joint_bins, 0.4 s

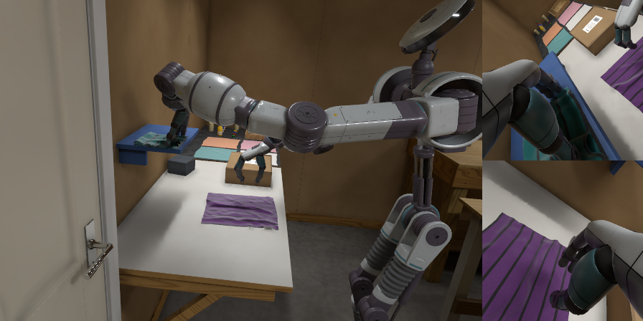R joints 47 37 -50 118 23 -89 56, 623 -99 967, 0 1 -100, 100 0 0, 46, tips 21 25 153, 30 91 154, 6 91 154. L joints 89 17 -53 44 90 -84 -77, 909 94 1178, 21 -2 -98, 8 100 0, 119, tips 22 16 151, 30 -130 153, 6 -130 155. Torso joints 556. Base. Camera 600 1290 1509, 5 -95 -32, -99 -7 7

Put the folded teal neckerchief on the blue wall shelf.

128 128 128 128 128 128 128 98 128 128 128 128 128 128 128 128 128 128 128 129 127 129 127 128 255 128 127 128 128 128 128 128 128 128 128 128 128 128
